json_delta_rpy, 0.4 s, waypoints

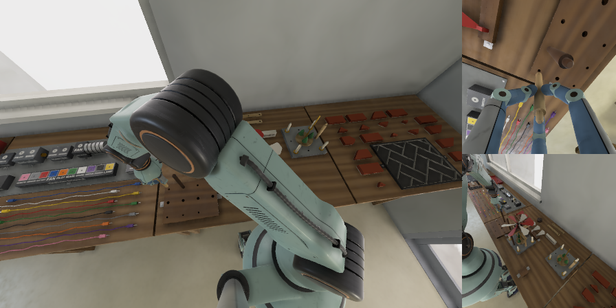R 315 463 140, 0 1 -100, -100 10 0, 9, tips 0 -12 145, 11 6 145, -11 7 145. Base. Camera 35 200 754, 51 -7 -86, -15 -99 0

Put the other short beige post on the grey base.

{"arm": {"position": {"x": 41.2, "y": -46.8, "z": 63.3}, "rotation": {"roll": -0.1, "pitch": -0.1, "yaw": -4.7}, "grip": 0.17, "thumb": {"thumb_x": 0.0, "thumb_y": 25.8, "thumb_z": -16.9}, "index": {"index_x": -30.2, "index_y": -16.9, "index_z": -25.6}, "middle": {"middle_x": 32.0, "middle_y": -19.7, "middle_z": -27.9}}}
